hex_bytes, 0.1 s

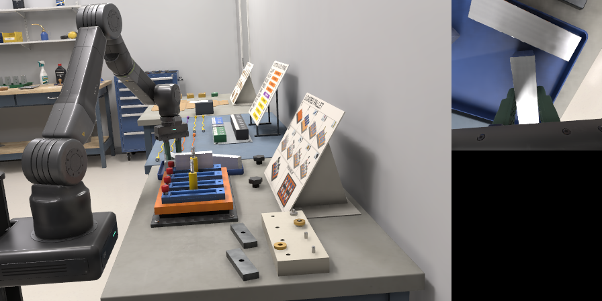R -207 405 1654, 1 100 0, -88 0 -48, 28. Base. Camera 454, -1 23 97, 100 6 0

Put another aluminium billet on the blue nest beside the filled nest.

8037FF766800800800DB3800800800
